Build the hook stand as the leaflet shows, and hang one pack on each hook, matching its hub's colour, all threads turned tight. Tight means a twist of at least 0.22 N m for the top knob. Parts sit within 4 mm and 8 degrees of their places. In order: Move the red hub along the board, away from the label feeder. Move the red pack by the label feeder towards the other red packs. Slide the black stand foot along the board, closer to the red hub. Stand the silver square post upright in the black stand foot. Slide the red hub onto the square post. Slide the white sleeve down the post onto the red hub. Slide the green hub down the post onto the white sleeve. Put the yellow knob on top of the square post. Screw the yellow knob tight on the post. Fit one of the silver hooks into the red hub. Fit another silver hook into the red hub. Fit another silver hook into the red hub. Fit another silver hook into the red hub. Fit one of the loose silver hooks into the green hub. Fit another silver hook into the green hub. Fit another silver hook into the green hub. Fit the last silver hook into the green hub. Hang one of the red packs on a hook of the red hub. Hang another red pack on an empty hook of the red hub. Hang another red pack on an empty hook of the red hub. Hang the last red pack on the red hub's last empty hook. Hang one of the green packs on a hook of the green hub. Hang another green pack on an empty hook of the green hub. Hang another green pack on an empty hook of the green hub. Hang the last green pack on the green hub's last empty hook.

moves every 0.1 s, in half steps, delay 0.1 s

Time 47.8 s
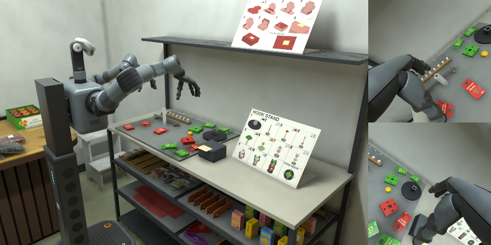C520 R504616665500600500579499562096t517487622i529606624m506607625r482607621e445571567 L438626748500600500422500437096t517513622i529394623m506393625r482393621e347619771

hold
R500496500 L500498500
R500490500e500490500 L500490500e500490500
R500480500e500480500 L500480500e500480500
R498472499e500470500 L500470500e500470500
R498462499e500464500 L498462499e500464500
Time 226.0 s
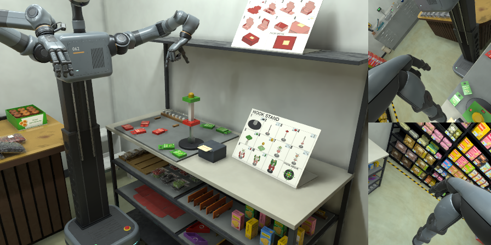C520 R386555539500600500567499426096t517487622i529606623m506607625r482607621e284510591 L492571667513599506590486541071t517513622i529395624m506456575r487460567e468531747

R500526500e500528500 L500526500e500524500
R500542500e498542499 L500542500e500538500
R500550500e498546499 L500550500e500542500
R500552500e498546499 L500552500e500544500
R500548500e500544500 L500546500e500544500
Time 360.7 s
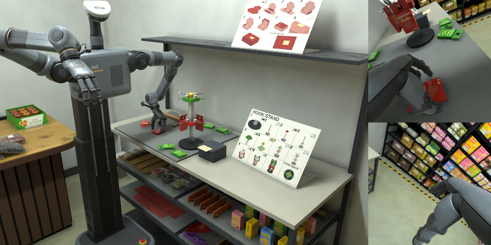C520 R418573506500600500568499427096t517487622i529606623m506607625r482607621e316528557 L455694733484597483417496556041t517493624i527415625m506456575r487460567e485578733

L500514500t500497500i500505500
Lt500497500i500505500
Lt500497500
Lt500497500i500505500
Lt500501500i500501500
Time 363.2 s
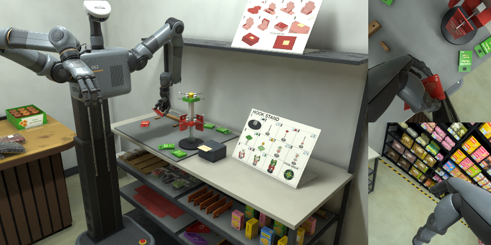C520 R419573505500600500568499427096t517487622i529606623m506607625r482607621e316528557 L460654712446551433461414466033t516487624i526421625m506455564r486458557e488527710

L503488475489448552500
L502490474487448550500
L502492474486448549500
L500494473484448548500
L497496473483448550500
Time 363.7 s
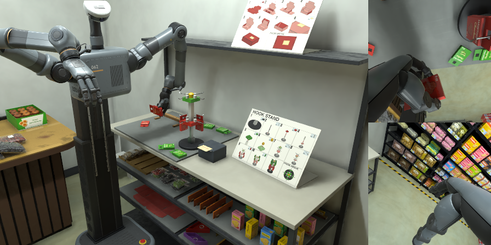C520 R418573506500600500568499427096t517487622i529606623m506607625r482607621e316528557 L462650704468520407520406473033t516487624i526421625m506455564r486458557e491535713

L496496472481448548500
L494498471480450547500
L494500471478450546500
L494500468478448546500
L492500467477448545500
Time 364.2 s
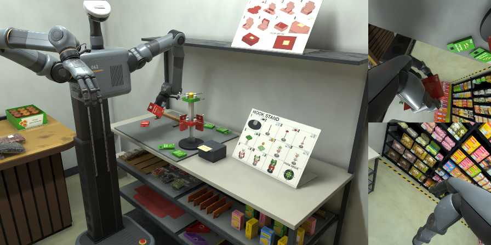C520 R418573506501600500568499427096t517487622i529606623m506607625r482607621e316528557 L462649696512496401564424511033t516487624i526421625m506455564r486458557e488546726

L491500466476448542500
L491502466475446541500
L492504464475446541500
L493504462474446538500
L493502462473446537500t503490499
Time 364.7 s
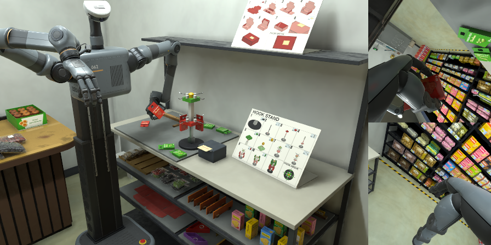C520 R418573506500600500568499427096t517487622i529606623m506607625r482607621e316528557 L462649687562488422568459561033t516487624i526421625m506455564r486458557e479560738

L493502460471444536500
L494504458472442534500
L494506458475442531500
L497506458474440528500
L498506456474440528500
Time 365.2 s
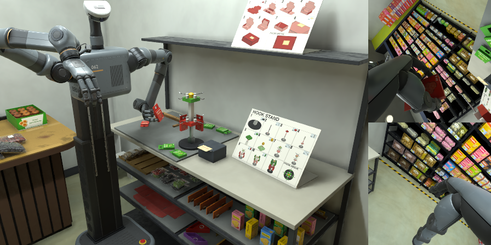C520 R418573506500600500568499427096t517487622i529606623m506607625r482607621e316527557 L462651677595498469531497595033t518487624i526421625m506455564r486458557e464578747

L499506454475438527500e424578511
L502508454477438525500
L506510452478436523500
L507510453479436522500
L510512453480434520500
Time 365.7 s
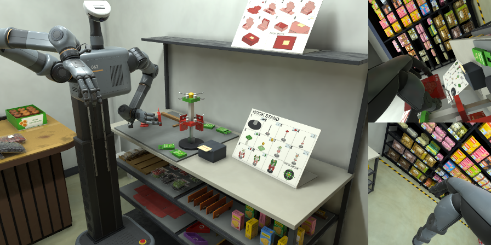C520 R418573506500600500568499427096t517487622i529606623m506607625r482607621e316527557 L463654667594520527470519593033t518487624i526421625m506455564r486458557e440601746

L516514452484436518500e388592436
L525526446493448512500
L536540442501464506500
L557552453508480499500
L577556477514490498500
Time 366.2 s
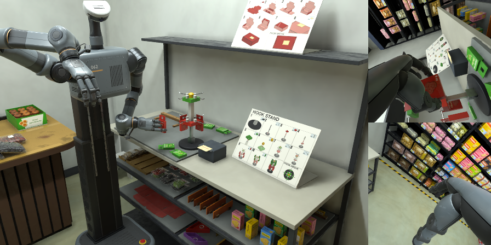C520 R418573505501600500568499427096t517487622i529606623m506607625r482607621e316527557 L471663655573527562433519571033t518487624i526421625m506455564r486458557e422624725

L576544504513496500500t500490499
L562526524509498502500
L540512527504500501500
L522506521
L508502509
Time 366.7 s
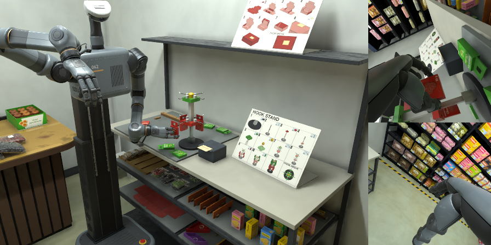C520 R418573506501600499568499427096t517487622i529606623m506607625r482607621e316527557 L485670659572522566431514571033t516487624i526421625m506455564r486458557e427625724

hold
hold
hold
L510500513501498498500
L523500527502498497500
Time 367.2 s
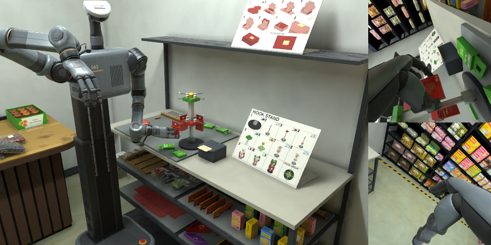C520 R418573506500600500568499427096t517487622i529606623m506607625r482607621e316527557 L486670660572522566430514570033t516487624i526421625m506455564r486458557e428625725

L529504531501498496500
L529508531
L532508531501500498500
L530508530
L524510525
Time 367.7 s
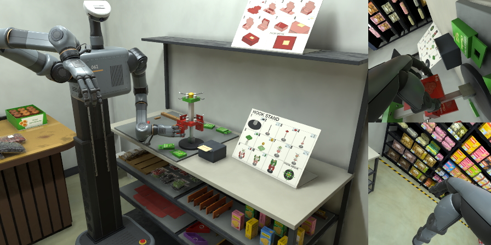C520 R418573506500600500568499427096t517487622i529606623m506607625r482607621e316527557 L494672668572519567430515570033t516487624i526421625m506455564r486458557e431622730

L514512518
L507508510
hold
hold
hold
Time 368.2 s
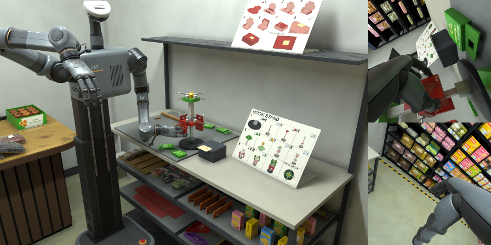C520 R418573506501600500568499427096t517487622i529606623m506607625r482607621e316527557 L496673671572519567430515570033t516487624i526421625m506455564r486458557e432621731

hold
L498498499t503489499
L497496498499502502500
L498498499
L500502500500502500500
hold
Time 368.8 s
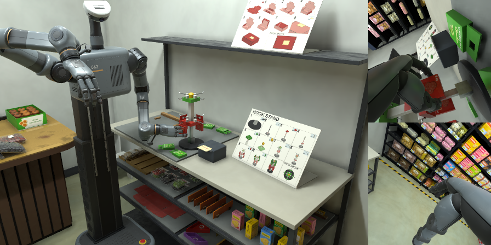C520 R418573506501600500568499427096t517487622i529606623m506607625r482607621e316527557 L496673671572520566431515571033t518487624i526421625m506455564r486458557e432620731

hold
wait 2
L499502502t500495500i499506500
L499504502t499500500i500501500
L500504500t500501500i500499500
L500504500t501502500i500498500
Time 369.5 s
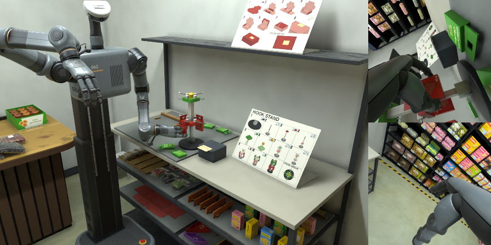C520 R418573506501600500568499427096t517487622i529606623m506607625r482607621e316527557 L496674671573520566431515571035t516489624i527420625m506455564r486458557e432620731

L500504500t501502500i500498500
L498502499t501503500i500498500
L487500488t501507500i501492500m500501504r500501504
L475498477t500509500i501490500m500501507r500501505
L468498469m500502507r500501505
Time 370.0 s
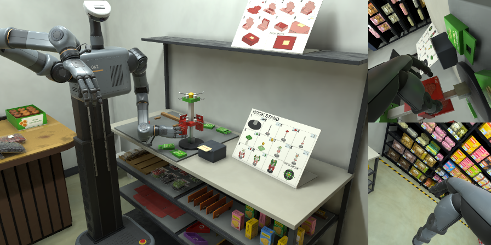C520 R418573506500600500568499427096t517487622i529606623m506607625r482607621e316527557 L493674668572520566431515571045t518495624i527412625m506456567r487459560e431622729

L464498471m500500506r500501505
L457496481497500500500m500500505r500501505
L450494497492502504500m500499503
L439490532483506510500
L429486562474508515500r500500501e487426570
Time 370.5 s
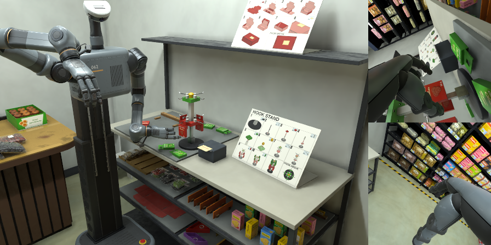C520 R418573505500600500568499427096t517487622i529606623m506607625r482607621e316527557 L481673666573527563432517571051t517500624i528408625m506456574r487460566e426620731

L427484578470506520500m500500501e496408579
L431484583470504520500
L435484584471502519500e523400562
L438484583472502517500e559408549
L440486585474500518500e582420534
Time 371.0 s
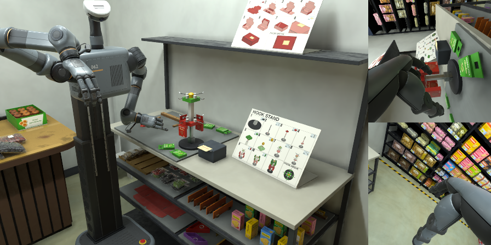C520 R418573506501600500568499427096t517487622i529606623m506607625r482607621e316527557 L461669688568556548432525569051t517500624i528408625m506456575r487460567e431593749

L443488587474496518500e584430520
L445488591476494519500e574438508
L445488591477492518500e560446503
L446490592480490517500e551456498
L448492593481488518500e541462495
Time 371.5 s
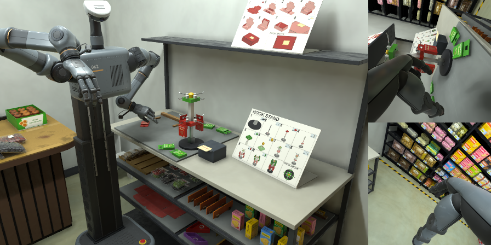C520 R418573506500600500568499427096t517487622i529606623m506607625r482607621e316527557 L446667711554576535424527559051t517500624i528408625m506456575r487460567e450577752

L451494593481486518500e536470495
L454496593483484520500e524474495
L458498593487480520500e522482494
L458498596490476520500e518482496
L463502597493472520500e515486496
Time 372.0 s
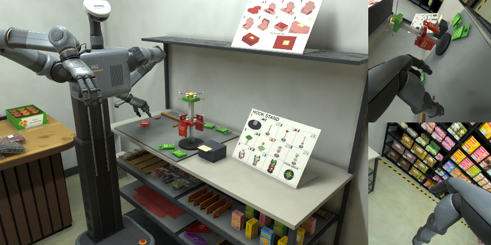C520 R418573506500600500568499427096t517487622i529606623m506607625r482607621e316527557 L433666737534589530411519542051t517500624i528408625m506456575r487460567e457570751

L464506598497470520500e512488497
L473512597506466519500e512490497
L481518596515462516500e508498496
L492530591528458509500e504510498
L504542585542458501500e494524501
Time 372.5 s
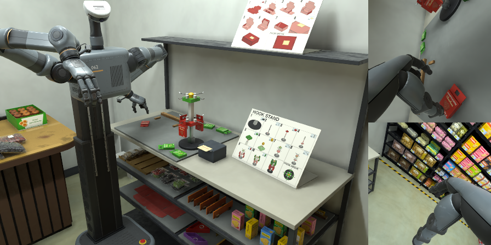C520 R418573506500600500568499427096t517487622i529606623m506607625r482607621e316527557 L426670764509589544401504512051t517500624i528408625m506456575r487460567e460569750

L512560561548464493500
L519570534547472487500
L515558514534484491500
L508542499518494496500
L504522495
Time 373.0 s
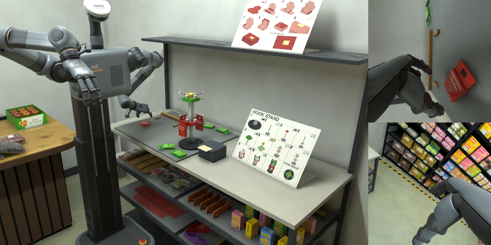C520 R418573506501600500568499427096t517487622i529606623m506607625r482607621e316527557 L429683775502570572401511493051t517500624i528408625m506456575r487460567e452581750

hold
L501502498
hold
hold
hold
L498516499t500495500i500504500
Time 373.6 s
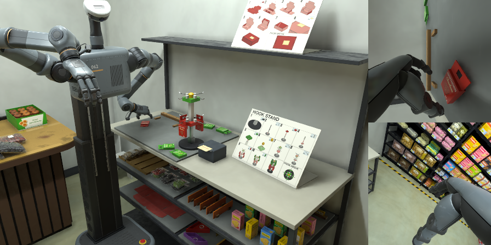C520 R418573506500600500568499427096t517487622i529606623m506607625r482607621e316527557 L429684774502569572401511493051t517500624i528408625m506456575r487460567e452582750

L497532500503498500500
L497538500
L498536499t500496500i500504500
L500532500t500496500i500504500
L500526500t500496500i500504500
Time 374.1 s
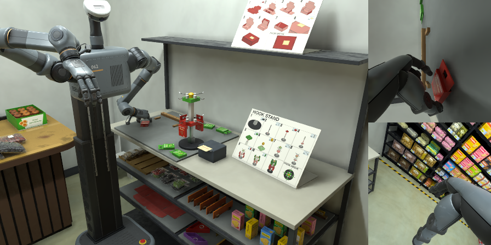C520 R418573506501600500568499427096t517487622i529606623m506607625r482607621e316527557 L428694774502568573401511492042t517493624i527414625m506456575r487460567e448589749

L500514500t500497500i500504500
Lt500497500i500504500
Lt501497500i500504500
Li500505500
Lt501497500
Lt501496500i500505500
L500498500
L498486499t501501500i500500499
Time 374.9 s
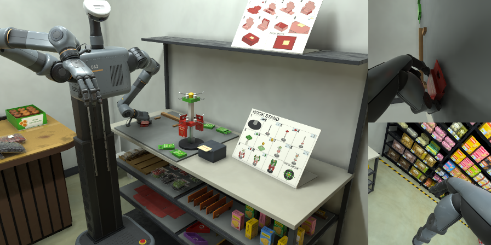C520 R418573506500600500568499427096t517487622i529606623m506607625r482607621e316527557 L428695774502568573401511492035t516489623i527420625m506456575r487460567e447590749

L499470502t500497500i500503499m500500499
L499460502t500492500i499507499m500500497r500500497e519474504
L498456499499502502500t500489499i499510499
L495444494491512508500m500500497r500500497
L486432489482526517500t501489499i499511499m500500497r500500497
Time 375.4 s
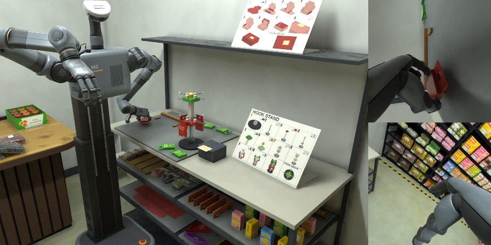C520 R418573506501600500568499427096t517487622i529606623m506607625r482607621e316527557 L428686774502569572401510493033t516488624i526421625m506456572r487460564e452582750

L468426476478536526500m500500497r500500497
L454426461475544534500m500500497r500500497
L444432451473548540500m500500497r500500497
L438440446476548542500
L436446442482546544500m500500497r500499497
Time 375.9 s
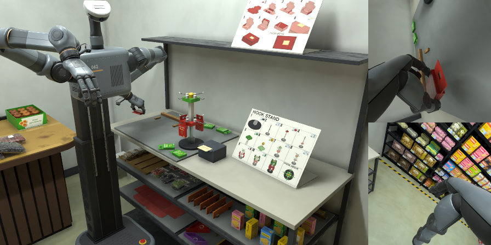C520 R418573506501600499568499427096t517487622i529606623m506607625r482607621e316527557 L417668764503584555406483530033t515488623i526422625m506456568r487460560e462568749

L435450439485546544500
L437452438489544542500t502489499m500500497
L435454437493542542500m500499498r500499499
L437456441496538539500
L447460448498534533500
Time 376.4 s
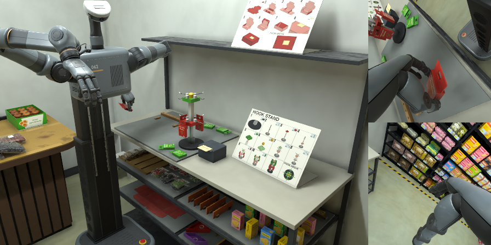C520 R418573506500600499568499427096t517487622i529606623m506607625r482607621e316527557 L400655747489587548438456565033t516488623i526421625m506456564r487458557e468560746

L460470463499524524500
L475480477499514514500
L487490490500506507500
hold
L500500500
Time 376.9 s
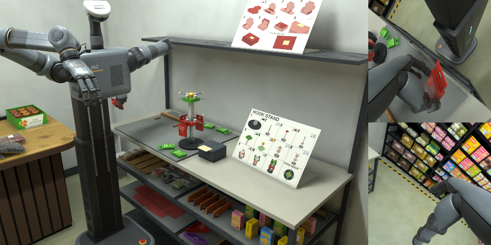C520 R418573506501600500568499427096t517487622i529606623m506607625r482607621e316527557 L392649740483585550456448573033t516487623i526421625m506455564r487458557e470558745

hold
hold
B505500500
B513500500
B524500500
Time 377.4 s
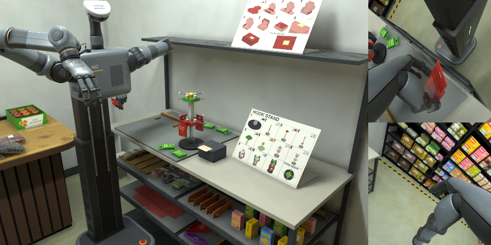C520 R419572505501600499568499427096t517487622i529606623m506607625r482607621e318527555 L393649739484585550456448574033t516487623i526421625m506455564r487458557e471558743

B533500499
B542500499
B550500499
B557500499
B561500499
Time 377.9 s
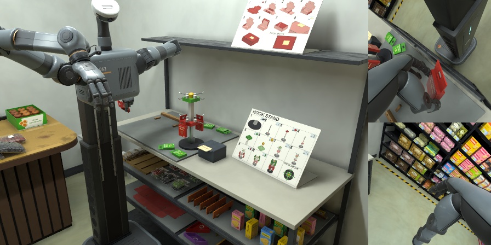C520 R436573487501600499568499427096t517487622i529606623m506607625r482607621e334527538 L410649721483585550456448574033t516487623i526421625m506455564r487458557e488558725

B565500498
B567500498
B569500498
B568500499
B567500499
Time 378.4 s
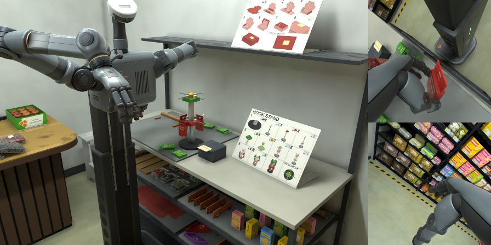C520 R460573460500600500567499426096t517487622i529606623m506607625r482607621e358527512 L436649694484585550457448574033t516487623i526421625m506455564r487458557e513558698

B563500499
B558500498
B552500498
B545500499
B537500499
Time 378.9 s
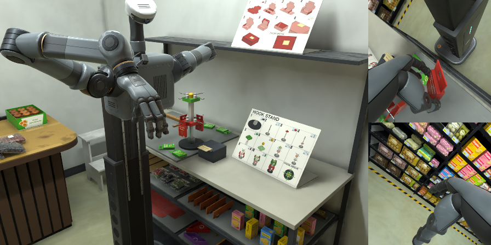C520 R480573437500600500567500426096t517487622i529606623m506607625r482607621e378527490 L457649672484585550457448574033t516487623i526421625m506455564r487458557e534558676

B527500500
Lt503490499m500500499r500499500 B518500500
B508500500
hold
hold
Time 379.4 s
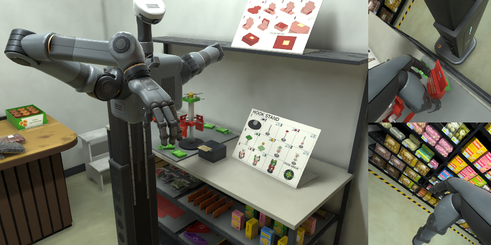C520 R486573431500600500567500426096t517487622i529606623m506607625r482607621e384527484 L463649665484585550457448574033t517488623i526421625m506455563r486457557e540558669

hold
hold
hold
hold
hold
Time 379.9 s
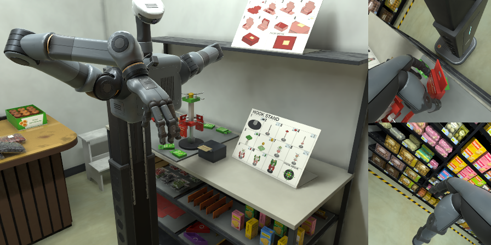C520 R486573431500600500567499426096t517487622i529606623m506607625r482607621e384527484 L462649666484585550457448574033t517488623i526421625m506455563r486457557e540558669

hold
L512504497
L532510491500498500500e528490483
L555520476500494503500e540482470
L573526465499492504500
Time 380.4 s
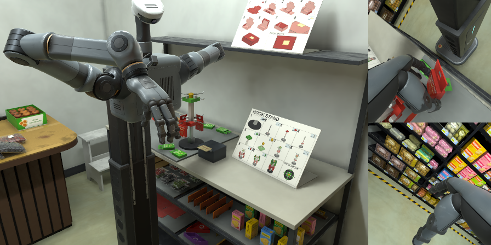C520 R485573431501600499567499426096t517487622i529606623m506607625r482607621e384527484 L468651664482585550456448573033t517488623i526421625m506455563r486457557e545556666

L583530455498492506500
L586532452496490505500t500489499
L585530449496488505500
L585528449496490505500
L587528447496496509500
